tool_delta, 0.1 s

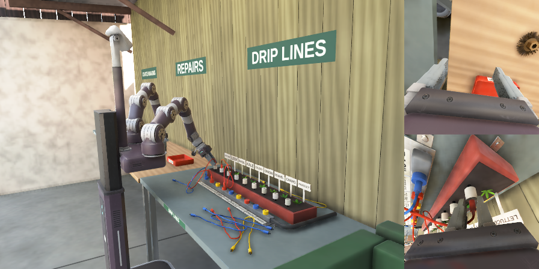R 60 524 1927, 60 78 -17, 34 -6 94, 24. L -320 481 2230, 0 100 0, -46 0 89, 94. Base. Camera 636, -1 17 99, 100 4 0

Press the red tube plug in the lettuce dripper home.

R499501500500500500500 B500500500
